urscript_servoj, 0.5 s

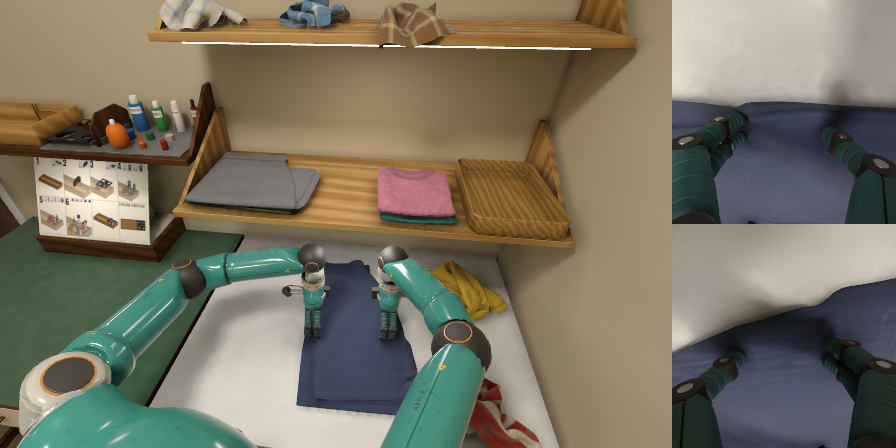R joints 114 41 -92 61 -78 77 22, 631 -115 799, -1 0 -100, -93 -36 1, 83, tips 0 -50 145, 12 50 146, -12 50 147. L joints 96 39 -60 83 -103 96 83, 555 69 800, -1 0 -100, 93 36 -1, 81, tips 0 49 145, 12 -49 147, -12 -49 146. Torso joints 385. Base. Camera 26 -250 1601, 72 34 -60, 42 -91 -1
servoj([1.9893, 0.7086, -1.6003, 1.0672, -1.3654, 1.3499, 0.3881]) # right
rq_move(86) # right
set_thumb([0.000, -0.050, 0.145]) # right
set_index([0.012, 0.050, 0.146]) # right
set_middle([-0.012, 0.050, 0.147]) # right
servoj([1.6740, 0.6876, -1.0431, 1.4496, -1.8006, 1.6740, 1.4478]) # left
rq_move(92) # left
set_thumb([0.000, 0.049, 0.145]) # left
set_index([0.012, -0.049, 0.147]) # left
set_middle([-0.012, -0.049, 0.146]) # left
set_torso([0.385])
set_base([0.000, 0.000, 0.0000])

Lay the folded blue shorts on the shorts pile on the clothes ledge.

servoj([1.9853, 0.7107, -1.6019, 1.0708, -1.3682, 1.3433, 0.3893]) # right
rq_move(102) # right
set_index([0.012, 0.041, 0.146]) # right
set_middle([-0.012, 0.043, 0.146]) # right
servoj([1.6734, 0.6862, -1.0441, 1.4465, -1.8015, 1.6726, 1.4458]) # left
rq_move(140) # left
set_thumb([0.000, 0.044, 0.145]) # left
set_index([0.012, -0.039, 0.147]) # left
set_middle([-0.012, -0.040, 0.146]) # left
